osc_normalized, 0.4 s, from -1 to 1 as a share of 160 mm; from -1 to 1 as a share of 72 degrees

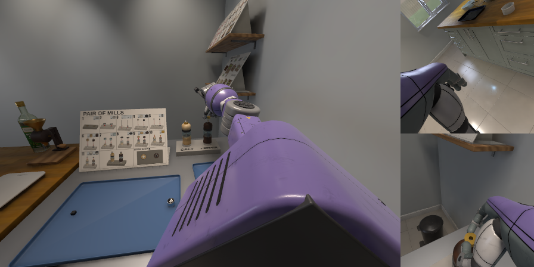R 305 -885 1093, 39 -18 -90, -44 -90 -1, 7, tips 18 31 106, 18 63 108, 7 44 67, -10 41 60. L 328 498 1136, 0 0 -100, -100 0 0, 96, tips 15 12 123, 21 -106 124, 4 -106 125, -13 -107 122. Base. Head -73 24. Camera 111 -89 1354, 26 -88 -40, -96 -29 0

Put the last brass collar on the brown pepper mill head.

[0.011, -0.003, -0.052, 0.000, 0.000, 0.000, 0.92, 0.000, 0.000, 0.000, 0.000, 0.000, 0.000, 0.000, 0.000, 0.000, 0.000, 0.000, 0.000, 0.000, 0.000, 0.000, 0.000, 0.000, 0.000, -1.00, 0.000, 0.000, 0.000, 0.000, 0.000, 0.000, 0.000, 0.000, 0.000, 0.000, 0.000, 0.000, 0.000, 0.000, 0.000, 0.000, 0.000]
